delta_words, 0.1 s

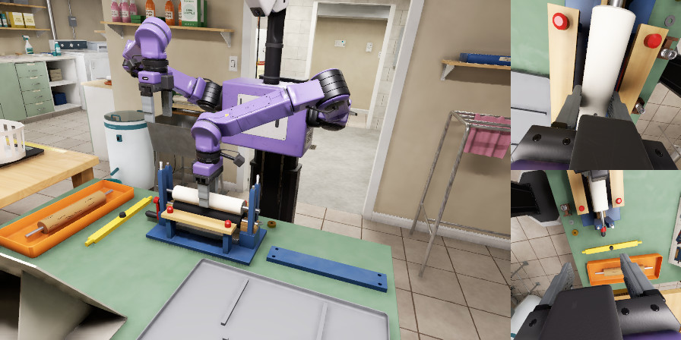R -265 233 890, 0 100 0, -31 0 -95, 75. L -110 452 804, 0 100 0, 32 0 95, 44. Base. Camera 586, 2 40 92, 100 -6 0

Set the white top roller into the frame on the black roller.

R right 0 L right 0 open 12 B500500500
